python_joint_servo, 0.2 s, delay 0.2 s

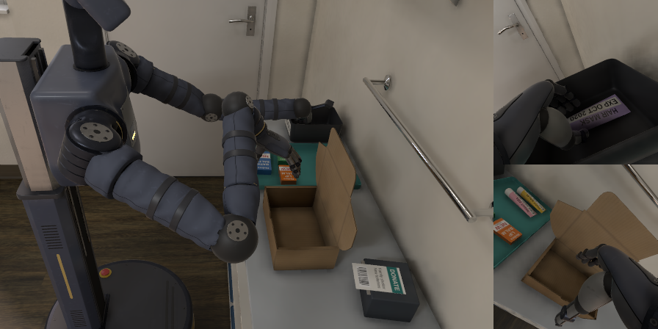R joints 68 31 -59 125 45 -108 72, 483 -89 980, 0 0 -100, 100 0 0, 96, tips 15 -12 123, 21 106 124, 4 106 125, -13 107 122, -28 104 102. L joints 54 10 -16 40 -33 -76 98, 742 413 816, 34 21 -92, -6 -97 -25, 43, tips 15 -18 124, 21 -76 126, 4 -76 125, -12 -75 121, -28 -77 110. Torso joints 642. Base. Camera 257 -911 1611, 15 79 -59, 99 -14 6
right.servo_j([1.185, 0.548, -1.036, 2.176, 0.784, -1.892, 1.249])
right.gripper.move(0.096)
right.move_thumb(0.015, -0.012, 0.123)
right.move_index(0.021, 0.106, 0.124)
right.move_middle(0.004, 0.106, 0.125)
right.move_ring(-0.013, 0.107, 0.122)
right.move_little(-0.028, 0.104, 0.102)
left.servo_j([0.948, 0.180, -0.281, 0.707, -0.574, -1.326, 1.718])
left.gripper.move(0.043)
left.move_thumb(0.015, -0.018, 0.124)
left.move_index(0.021, -0.076, 0.126)
left.move_middle(0.004, -0.076, 0.125)
left.move_ring(-0.012, -0.075, 0.121)
left.move_little(-0.028, -0.077, 0.110)
torso.move(0.642)
base.move(0.000, 0.000, 0.000)

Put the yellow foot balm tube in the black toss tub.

left.servo_j([0.953, 0.177, -0.282, 0.697, -0.575, -1.323, 1.721])
left.gripper.move(0.044)
left.move_thumb(0.015, -0.017, 0.124)
left.move_index(0.021, -0.077, 0.126)
left.move_ring(-0.012, -0.077, 0.121)
left.move_little(-0.028, -0.080, 0.109)
